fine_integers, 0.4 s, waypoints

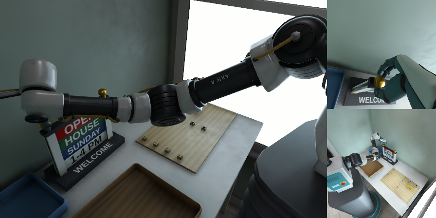R 448 -632 254, -1 0 -100, 0 -100 0, 31, tips 13 24 124, 23 72 125, 6 68 125, -10 41 57, -22 41 52. Base. Camera 478 -3 698, -49 -65 -58, -81 58 3
44827,-63163,25392,-31393,16,155,3062,1287,2410,12409,2341,7159,12549,556,6784,12492,-973,4101,5701,-2196,4143,5165,0,0,0

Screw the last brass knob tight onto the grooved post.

44720,-63187,25506,-29060,-11826,39,3342,1446,2250,12409,2335,7081,12542,656,7125,12492,-973,4000,6302,-2136,4042,5594,-22,12,-1
